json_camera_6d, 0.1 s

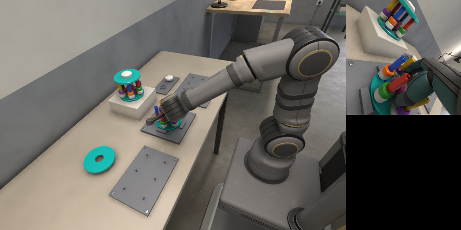R -22 1 720, 3 56 83, -19 -81 55, 46, tips 12 10 104, 17 67 106, 3 69 105. Base. Camera 545, -7 -73 -68
{"arm": {"position": [-0.022, 0.001, 0.720], "rotation": [-0.982, 0.173, -0.081, -0.189, -0.812, 0.552], "gripper": 0.046, "thumb": [0.012, 0.010, 0.104], "index": [0.017, 0.067, 0.106], "middle": [0.003, 0.069, 0.105]}, "base": [0.000, 0.000, 0.000]}

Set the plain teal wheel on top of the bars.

{"arm": {"position": [-0.025, -0.020, 0.702], "rotation": [-0.982, 0.173, -0.082, -0.189, -0.812, 0.552], "gripper": 0.047, "thumb": [0.012, 0.010, 0.104], "index": [0.017, 0.070, 0.106], "middle": [0.003, 0.068, 0.106]}, "base": [0.000, 0.000, 0.000]}
